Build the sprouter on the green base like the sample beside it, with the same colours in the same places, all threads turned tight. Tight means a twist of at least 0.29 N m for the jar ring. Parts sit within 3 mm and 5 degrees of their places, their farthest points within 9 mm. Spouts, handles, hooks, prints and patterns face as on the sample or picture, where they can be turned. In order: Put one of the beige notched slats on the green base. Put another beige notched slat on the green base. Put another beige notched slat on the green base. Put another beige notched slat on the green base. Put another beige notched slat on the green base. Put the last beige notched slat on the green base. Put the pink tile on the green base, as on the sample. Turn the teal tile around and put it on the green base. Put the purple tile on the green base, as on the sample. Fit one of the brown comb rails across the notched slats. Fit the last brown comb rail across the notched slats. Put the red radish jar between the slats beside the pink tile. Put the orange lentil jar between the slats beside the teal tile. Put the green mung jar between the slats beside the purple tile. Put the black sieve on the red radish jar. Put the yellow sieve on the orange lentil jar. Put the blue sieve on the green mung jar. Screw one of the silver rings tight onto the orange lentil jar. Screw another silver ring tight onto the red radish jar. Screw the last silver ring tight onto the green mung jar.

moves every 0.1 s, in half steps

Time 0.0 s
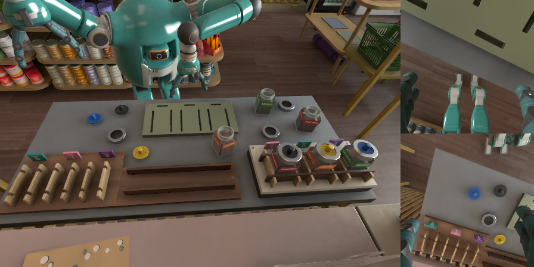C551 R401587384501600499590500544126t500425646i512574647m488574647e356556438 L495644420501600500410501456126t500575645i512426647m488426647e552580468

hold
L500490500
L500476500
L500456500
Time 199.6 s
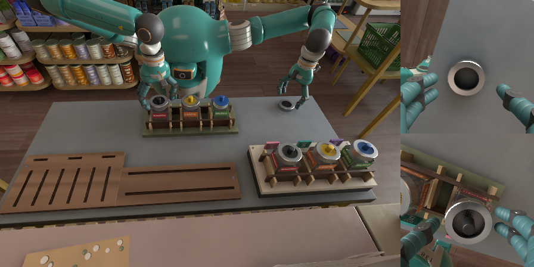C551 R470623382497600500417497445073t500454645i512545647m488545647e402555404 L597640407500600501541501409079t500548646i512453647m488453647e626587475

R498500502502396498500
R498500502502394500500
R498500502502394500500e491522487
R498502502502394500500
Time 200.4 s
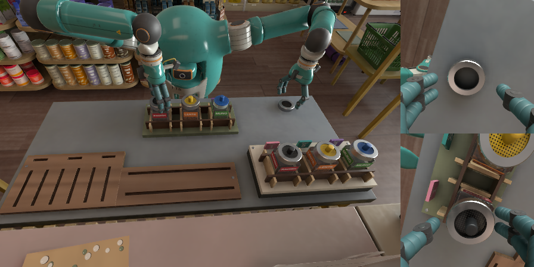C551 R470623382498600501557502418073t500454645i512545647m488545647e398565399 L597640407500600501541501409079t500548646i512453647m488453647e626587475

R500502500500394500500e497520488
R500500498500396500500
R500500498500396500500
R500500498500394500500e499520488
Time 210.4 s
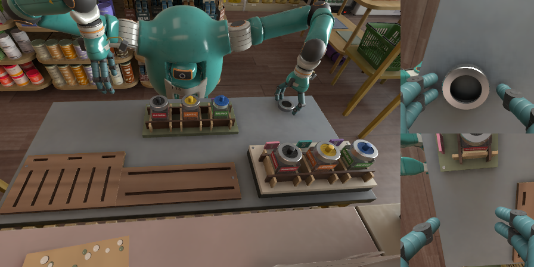C551 R435607386498600501504501400074t500454645i512545647m488545647e372569420 L597648407500600501541501409079t500548646i512453647m488453647e626588475

hold
R498502500
hold
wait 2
Lt500495500i500505500m500505500
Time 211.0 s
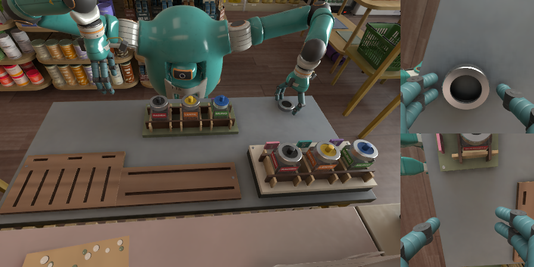C551 R434607386498600501504501400074t500454645i512545647m488545647e372569420 L597648407500600501541501409078t500548646i512453647m488453647e626588475

hold
Lm500505500
Li500505500m500505500
Lt500496500i500505500m500505500
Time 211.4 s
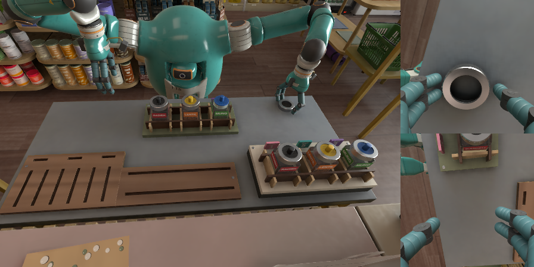C551 R434607386498600501504501400074t500454645i512545647m488545647e372569420 L597648407500600501541501409068t500544646i512459647m488459647e626588475

Li500505500m500505500
Lt500496500i500505500m500505500
Lt500495500i500505500m500505500
Lt500495500i500505500m500505500
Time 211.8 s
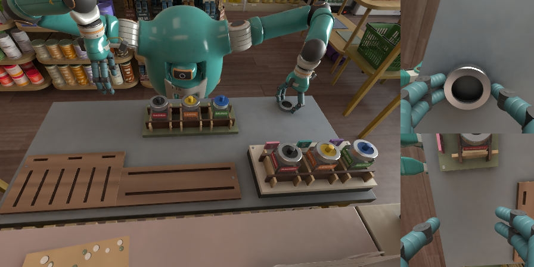C551 R434607386498600501504501400074t500454645i512545647m488545647e372569420 L597648407500600501541501409057t500539646i512464647m488464647e626588475

Lt500495500i500505500m500505500
Lt500496499i500503499m500503499
Lt500487497i500509498m500509498
Lt500479495i500515497m500515497
Lt500477494i500517496m500517496
L498488498t500477494i500519496m500518496
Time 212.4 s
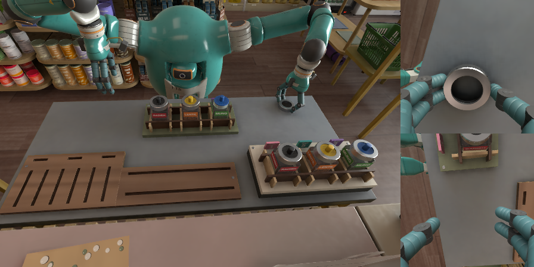C551 R434607386498600501504501400074t500454645i512545647m488545647e372569420 L597648407500600501541501409054t500536645i512465646m488465646e626588475

L492468498
L473450492500498500500
L445444483498496502500
R500500498 L422446477498496504500
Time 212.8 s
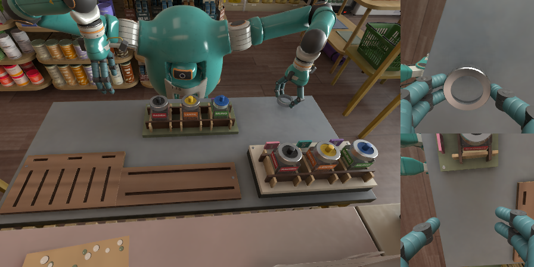C551 R434607386498600501504501400074t500454645i512545647m488545647e372569420 L590639405500600500542500409053t500536645i512465646m488466646e626586471

L414454473498496506500
L410458471498496506500
L410460473498496506500
L410460473498496506500e473470425
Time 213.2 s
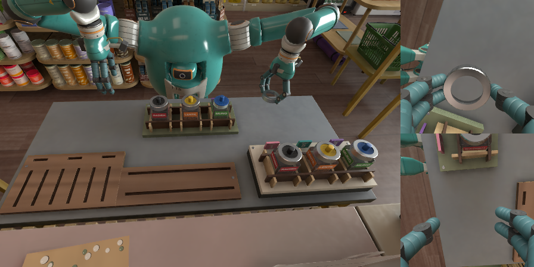C551 R434607386498600501504501400074t500454645i512545647m488545647e372569420 L571629399496600498545500411053t500536645i512465646m488466646e623582454

L410458473498496506500
L410458473498496504500
L410460471498496506500
L410460471498496506500
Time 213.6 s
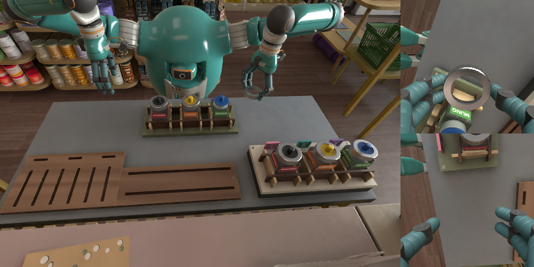C551 R434607386498600501504501400074t500454645i512545647m488545647e372569420 L551620392493600497548501412053t500536645i512465646m488466646e615575438

L410460473498496506500
L410470473498496506500e444470441
L410486471496496506500e443474445
L428508476498496504500e455486457
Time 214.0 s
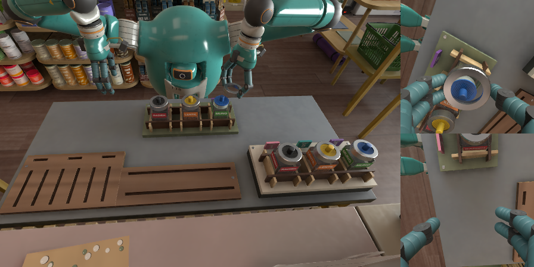C551 R434607386498600501504501400074t500454645i512545647m488545647e372569420 L531614386489599495550501414053t500536645i512465646m488466646e603569424

L461530486
L486532495498500502500
L498518500
hold
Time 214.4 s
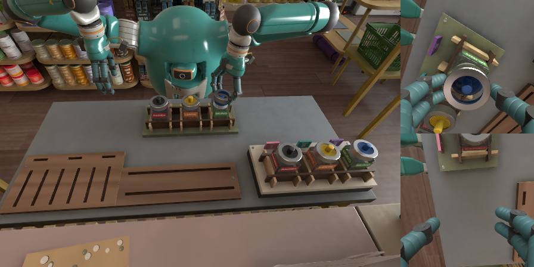C551 R434607386498600501504501400074t500454645i512545647m488545647e372569420 L526619384488599494551502414053t500536645i512465646m488466646e600570420

hold
hold
L500504500
L500510500
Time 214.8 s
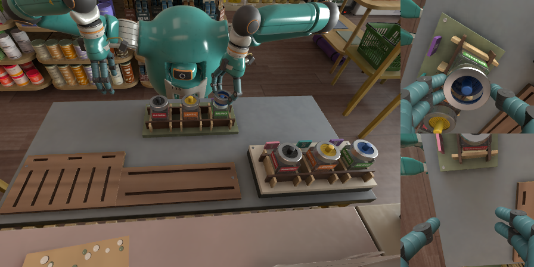C551 R434607386498600501504501400074t500454645i512545647m488545647e372569420 L526620384488599494551501414053t500536645i512465646m488466646e600570420

L498512500
L498508500
L498506498502500498500
L496504498504500496500
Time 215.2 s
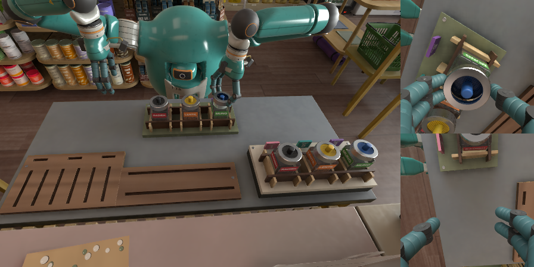C551 R434607386498600501504501400074t500454645i512545647m488545647e372569420 L525621384489599495551502414053t500536645i512465646m488466646e600570419

L496504498505500492500
L496504498507500488500
L496504498507500488500
L498504498507500488500
